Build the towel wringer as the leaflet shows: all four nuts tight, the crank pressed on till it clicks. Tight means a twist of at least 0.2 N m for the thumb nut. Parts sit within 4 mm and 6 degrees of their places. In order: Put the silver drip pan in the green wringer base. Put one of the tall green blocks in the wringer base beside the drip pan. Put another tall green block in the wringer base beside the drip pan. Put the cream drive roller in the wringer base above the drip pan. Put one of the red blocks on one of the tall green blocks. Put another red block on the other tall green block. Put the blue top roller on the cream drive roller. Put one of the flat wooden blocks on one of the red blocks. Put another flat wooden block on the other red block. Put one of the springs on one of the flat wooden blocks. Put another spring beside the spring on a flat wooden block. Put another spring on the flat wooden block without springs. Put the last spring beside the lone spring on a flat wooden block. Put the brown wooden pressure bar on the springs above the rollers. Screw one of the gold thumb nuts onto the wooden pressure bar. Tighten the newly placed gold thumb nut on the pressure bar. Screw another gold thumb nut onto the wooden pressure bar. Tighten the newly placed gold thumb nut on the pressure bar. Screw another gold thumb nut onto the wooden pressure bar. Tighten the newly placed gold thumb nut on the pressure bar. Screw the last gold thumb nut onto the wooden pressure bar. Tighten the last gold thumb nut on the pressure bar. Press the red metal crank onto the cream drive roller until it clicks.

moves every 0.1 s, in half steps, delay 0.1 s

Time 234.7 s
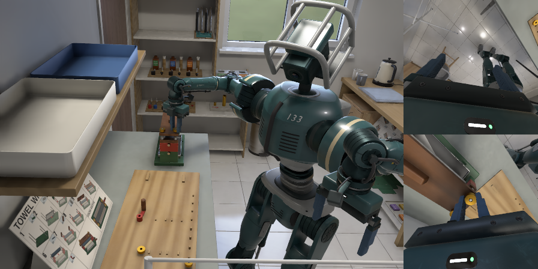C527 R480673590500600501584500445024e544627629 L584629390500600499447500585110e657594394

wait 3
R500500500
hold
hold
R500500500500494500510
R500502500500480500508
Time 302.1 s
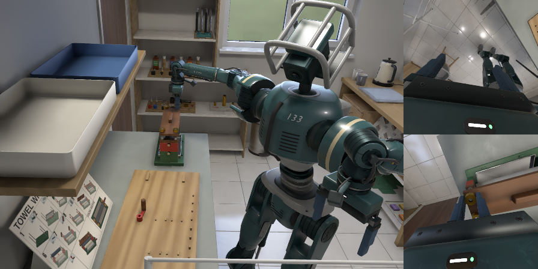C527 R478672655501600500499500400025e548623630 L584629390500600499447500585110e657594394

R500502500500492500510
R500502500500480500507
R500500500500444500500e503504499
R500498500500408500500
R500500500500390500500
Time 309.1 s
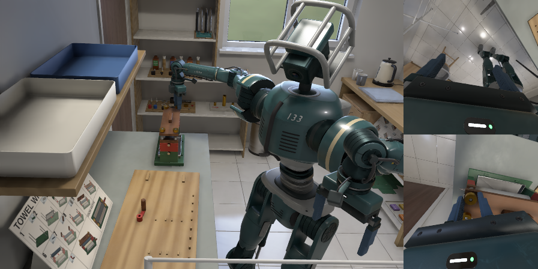C527 R478672655500600500553500415032e548621630 L584628390500600499447500585110e657594394

R500500500500386500500
R500502500500386500500e500498500
R500500500502386501500
R500500500502386501500e502496501
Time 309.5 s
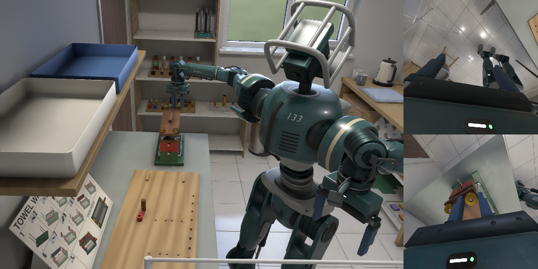C527 R478672655501600500598499482032e548620631 L584629390500600499447500585110e657594394

R500500500500388500500
R500500500500388500500e497498501
R500500500500386500500
R500500500500386500500e500498500
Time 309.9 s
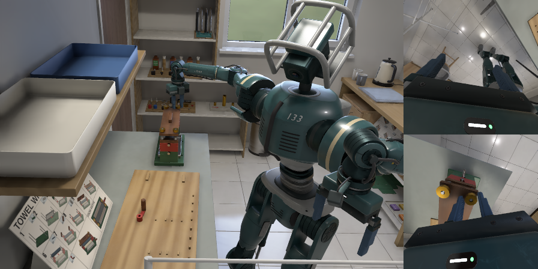C527 R478672655501600500580499561032e548619631 L584629390500600499447500585110e657594394

R500500500500386500500
R500500500500388500500e500498500
R500500500500388500500
R500500500500386500500e500498500
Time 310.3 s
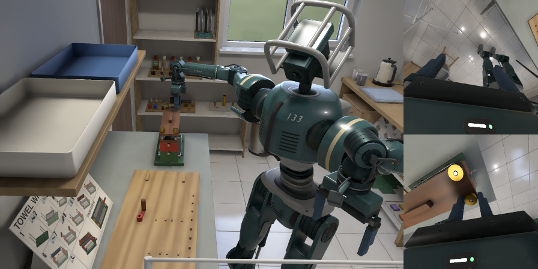C527 R478672655501600500509500600032e548618631 L584629390500600499447500585110e657594394

R500500500500386500500
R500498500500386500500e500500500
R500498500500386500500
R500500500500388500500e500500500
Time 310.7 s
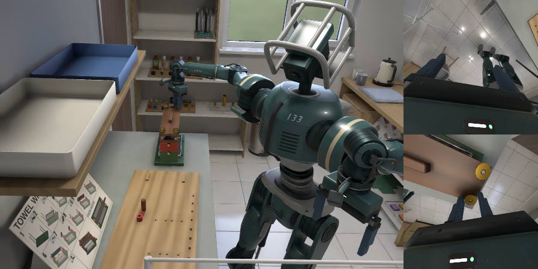C527 R478672655501600500432500574032e548618631 L584628390500600499447500585110e657594394

R500502500500386500500
R500500500500386500500e497498501
R500500500500394500468
R500500500500426500500
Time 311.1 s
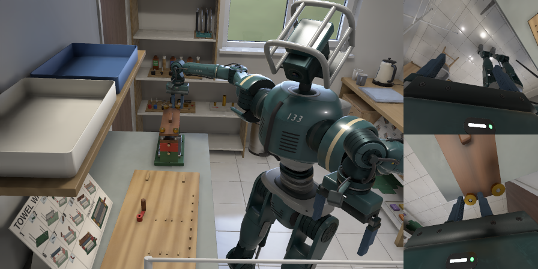C527 R478672655501600501400501499032e549617631 L584629390500600499447500585110e657594394

hold
R498500499500530500500e496506500
R498500499500580500500
R498500499500604500500e496504500
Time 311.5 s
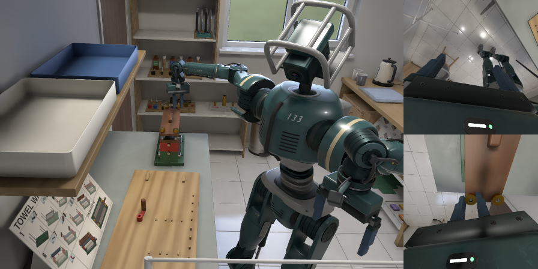C527 R478672655501600501403501476024e549617631 L584628390500600499447500585110e657594394

R500500500500608500500
R498500499500608500500e503504499
R498500499500608500500
R498500499500608500500e498508499
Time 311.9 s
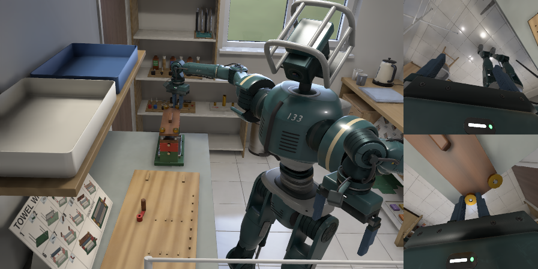C527 R478672655501600501414501550024e549617631 L584629390500600499447500585110e657594394

R498500499500608500500
R498500499500608500500
R498500499500606500500e498506499
R498500499500606500500
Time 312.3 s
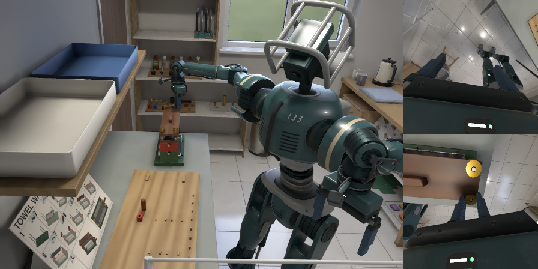C527 R478672655501600500475500597024e548618631 L585628390500600499447500585110e657594394

R498500499500608500500
R498500499500608500500e503504499
R498500499502608501500
R498500499502608501500e500506500
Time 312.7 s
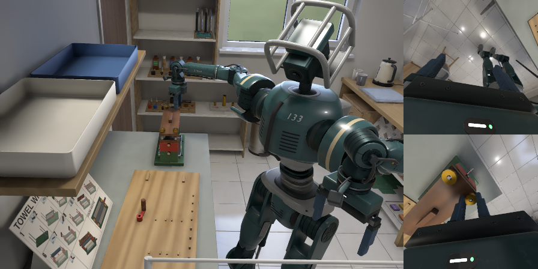C527 R478672655501600500551499586024e548619631 L584629390500600499447500585110e657594394

R498500499500608500500
R498500499500606500500e498506499
R498500499500606500500
R498500499500608500500e498508499
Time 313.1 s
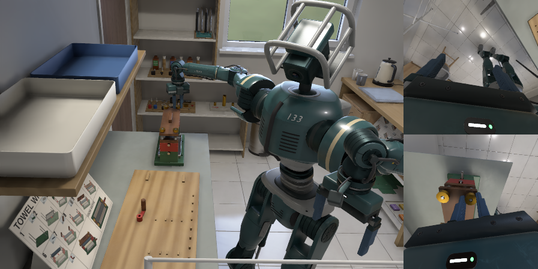C527 R478673655501600500597499525024e548620631 L585628390500600499447500585110e657594394

R498500499500608500500
R498500499500606500500e498508499
R498500499500606500500
R498500499500608500500e498508499
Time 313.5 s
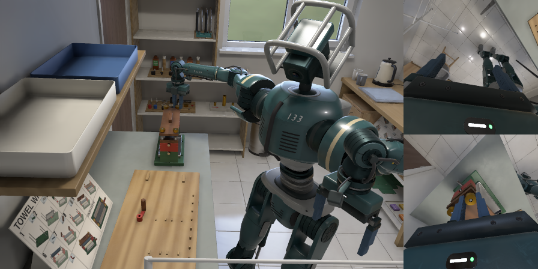C527 R478673655501600500586499450024e548621630 L585629390500600499447500585110e657594394

R498500499500608500500
R498500499500608500500e498508499
R498498499500600500500
R498498499500564500500
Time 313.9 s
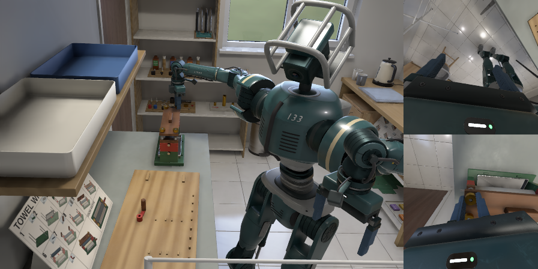C527 R478673655501600500525500403024e548622630 L585628390500600499447500585110e657594394

hold
hold
hold
R498500499500492500510
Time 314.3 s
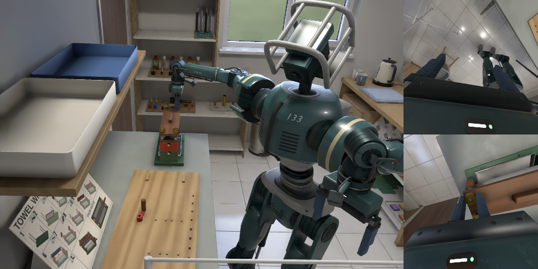C527 R478673655501600500497500400024e548622630 L584628390500600499447500585110e657594394

R498500499500480500508
R498500499500444500500e498504499
R501500503500408500500
R502500501500390500500
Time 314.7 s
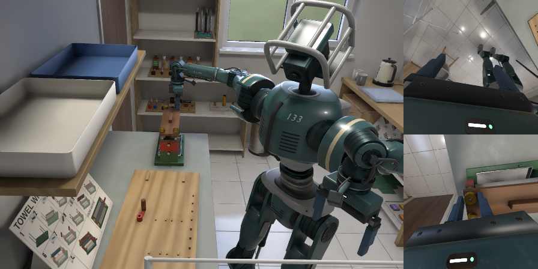C527 R478673655501600500525500403032e548622630 L584629390500600499447500585110e657594394

R500500500500388500500e500496500
R500500500500388500500
R500500500500386500500
R500500500500386500500e504496500
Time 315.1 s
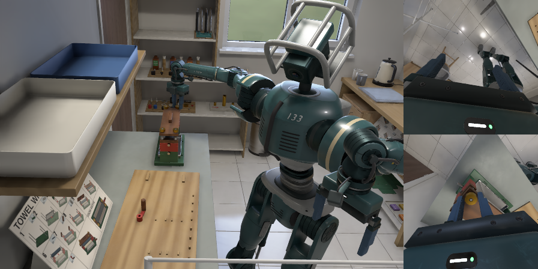C527 R478673655501600500588499452032e548621630 L584629390500600499447500585110e657594394

R500500500500386500500
R500500500500388500500e500498500
R500500500500388500500
R500500500500388500500e500496500
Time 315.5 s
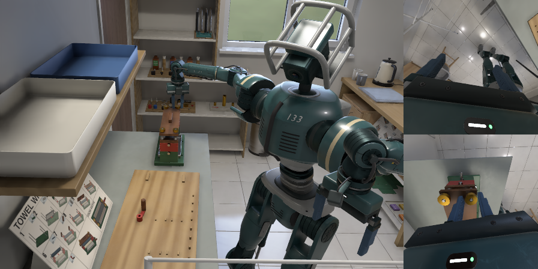C527 R478673655501600500595499532032e548620631 L584628390500600499447500585110e657594394

R500500500500386500500
R500500500500386500500e500502500
R500500500500388500500
R500500500500388500500
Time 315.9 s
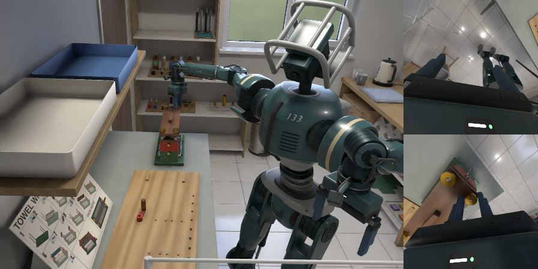C527 R478673655501600501540499592032e548619631 L584629390500600499447500585110e657594394

R500500500500386500500e504496500
R500500500500386500500
R500500500500388500500e500502500
R500500500500388500500
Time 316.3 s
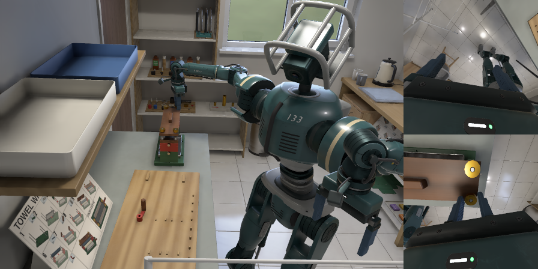C527 R478673655501600501460500591032e548618631 L584628390500600499447500585110e657594394

R500500500498386499500
R502500501500386500500e502496501
R500500500500388500500
R500500500500388500500e500502500
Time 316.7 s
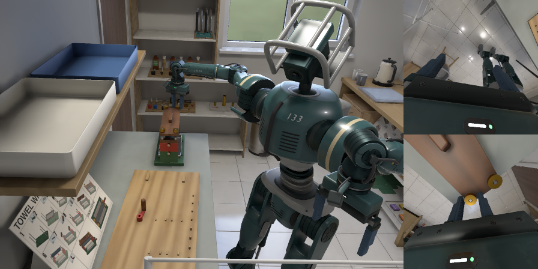C527 R478673655500600501405500532032e549617631 L584629390500600499447500585110e657594394

R500500500500388500500
R500500500500386500500e500500500
R500500500501392498468
R500500500500426500500
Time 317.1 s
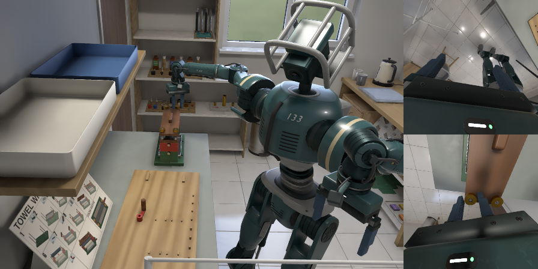C527 R478672655500600501412501452032e549617631 L584628390500600499447500585110e657594394

R500502500500472500500
R498502499500534500500e496506500
R498502499500586500500
R498502499500610500500e496506500
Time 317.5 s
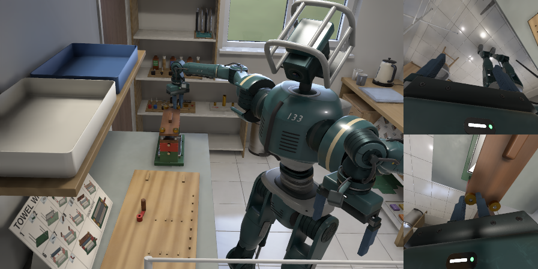C527 R478673655500600501414501449024e549617631 L585628390500600499447500585110e657594394

R500500500500614500500
R498500499500614500500e503504499
R498500499500614500500
R498500499500614500500e498508499
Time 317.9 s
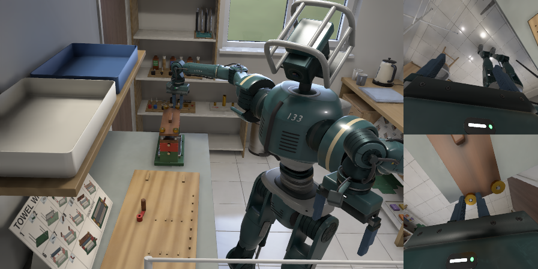C527 R478673655501600501404501530024e549617631 L584629390500600499447500585110e657594394

R498500499500614500500
R498500499500616500500
R498500499500616500500e498506499
R498500499500614500500
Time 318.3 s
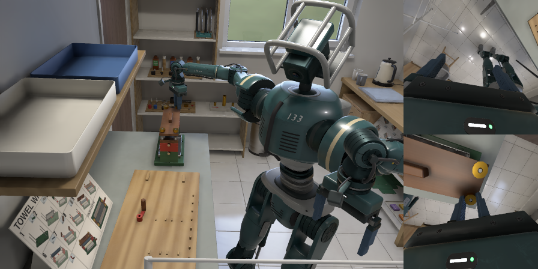C527 R478673655501600501458500591024e548618631 L585628390500600499447500585110e657594394

R498500499500614500500
R498500499500614500500e503504499
R498500499500614500500
R498500499500614500500e498510499
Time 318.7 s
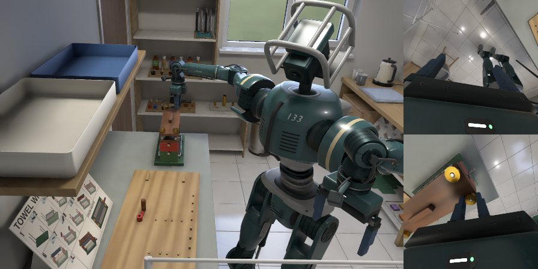C527 R478673655501600500539499592024e548619631 L584629390500600499447500585110e657594394

R498500499502614501500
R498500499502614501500
R498500499500616500500e498508499
R498500499500614500500
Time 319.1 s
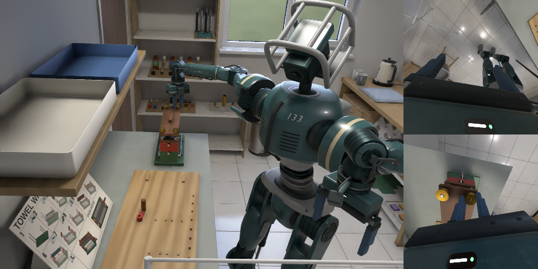C527 R478673655501600500595499533024e548619631 L585628390500600499447500585110e657594394

R498500499500614500500
R498500499500614500500e498508499
R498500499500614500500
R498500499500614500500
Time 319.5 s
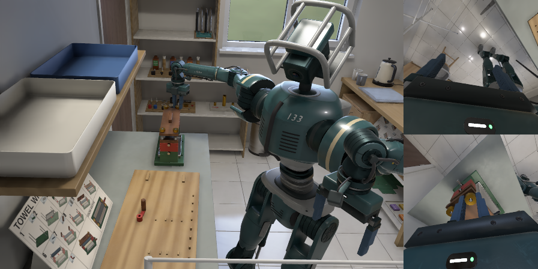C527 R478673655501600500588499452024e548621631 L584629390500600499447500585110e657594394

R498500499500616500500e498506499
R498500499500614500500
R498500499500606500500e498508499
R498500499500568500500
